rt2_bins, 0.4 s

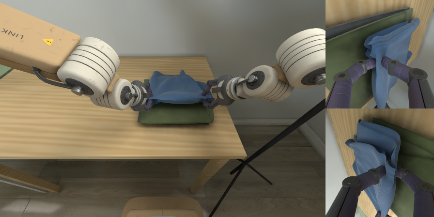R 494 -160 891, 66 26 -70, -73 -1 -68, 4, tips 0 4 143, 0 25 145. L 481 47 880, 66 -26 -70, 73 1 68, 0, tips 0 8 144, 0 -9 142. Base. Head 0 49. Camera 115 -1 1238, 66 0 -75, 0 -100 0

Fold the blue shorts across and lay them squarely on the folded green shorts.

0 110 128 116 129 134 128 255 128 128 128 128 128 128 110 128 116 129 134 129 255 128 128 128 128 128 128 128 128 128 128 128
